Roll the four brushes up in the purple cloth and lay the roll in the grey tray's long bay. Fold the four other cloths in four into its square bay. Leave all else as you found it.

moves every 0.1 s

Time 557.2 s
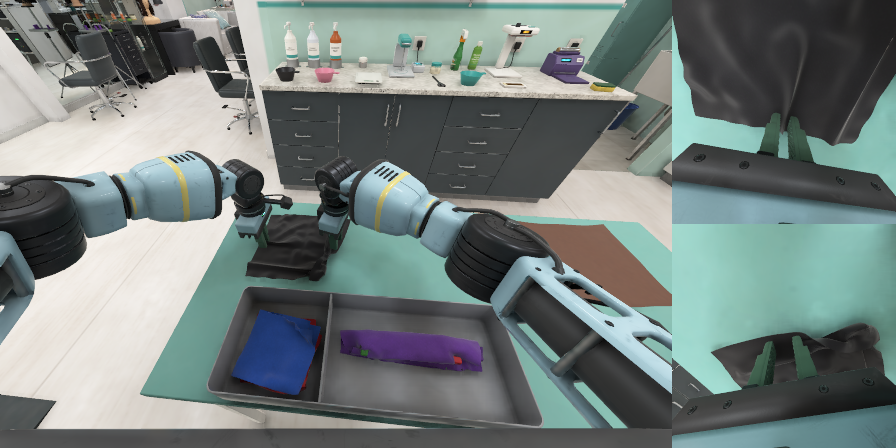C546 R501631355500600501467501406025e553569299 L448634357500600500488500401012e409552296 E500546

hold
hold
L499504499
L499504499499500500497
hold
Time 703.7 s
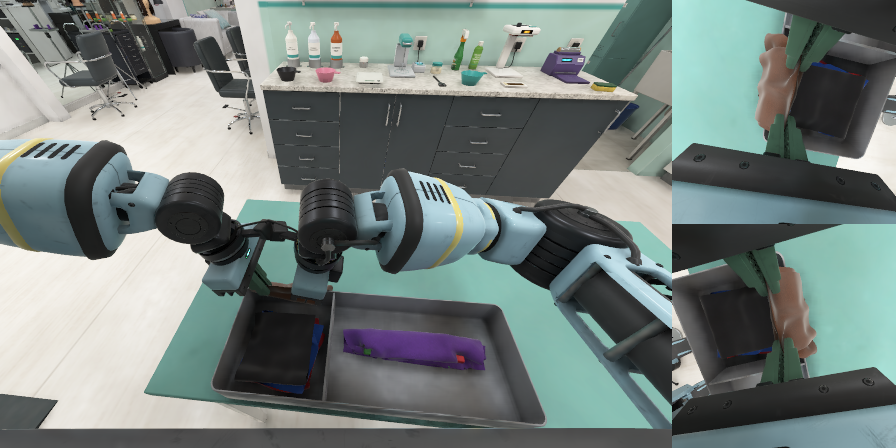C546 R486608304479598505509496600003e574564300 L466608307521598502491504400003e386528280 E500546

R499506480 L496506481
R499506480 L496506480
R499506480 L496507480
R499507480 L497507481
R499507481 L497507481e498499498
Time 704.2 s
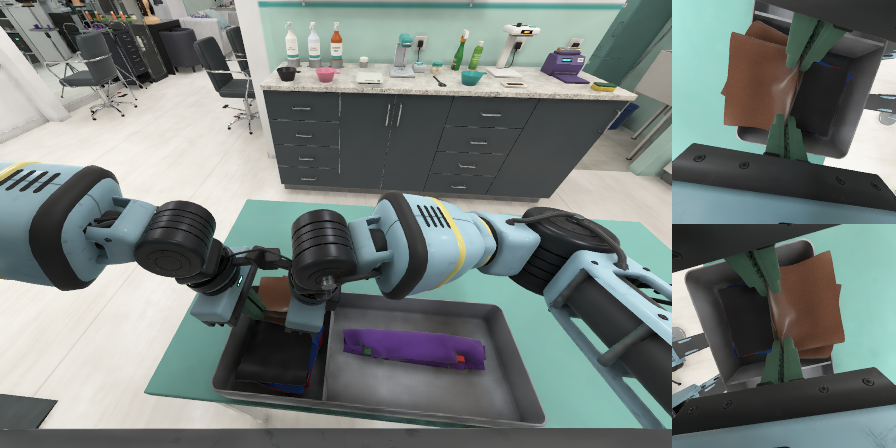C546 R485611294479598505509496600003e572567300 L465611296522598502491504400003e383529278 E500546

R499507481 L496507481
R499508481 L496508482
R499510481 L497510482
R500511482 L497512483
R500513484 L497513484
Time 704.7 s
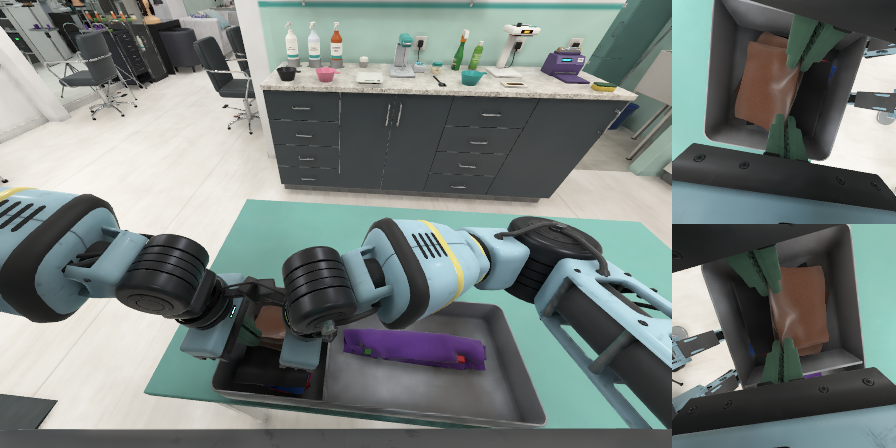C546 R485615284479598506509496600003e570570299 L464616287522598502491504401003e382531277 E500546

R500514485 L497514486
R500514488 L497514489
R500513491 L497513491
R500511494 L498511494
R501508495 L498508496
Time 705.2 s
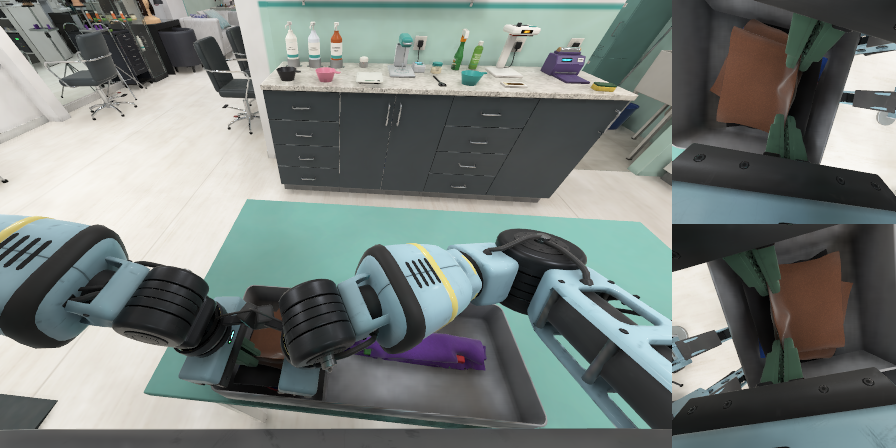C546 R484622279479598505509496600003e569575297 L463622281522598502491504400003e381536278 E500546

R501505497
hold
L498501500
hold
R501499500 L499500501
R502496503 L499496504
